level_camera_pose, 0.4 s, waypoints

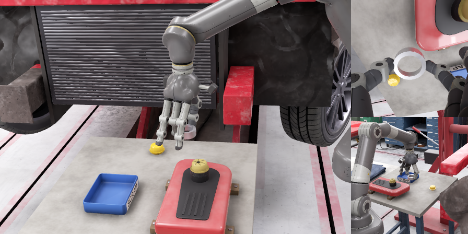R -1 613 1229, 0 100 0, -51 0 -86, 52, tips 0 -38 175, 30 95 176, 0 37 178, -30 102 174. Camera 761, -2 43 90, 100 5 0
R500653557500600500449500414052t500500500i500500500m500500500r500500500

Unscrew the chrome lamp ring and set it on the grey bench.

R497672569500600500411500454038t500523493m500465488r500506496
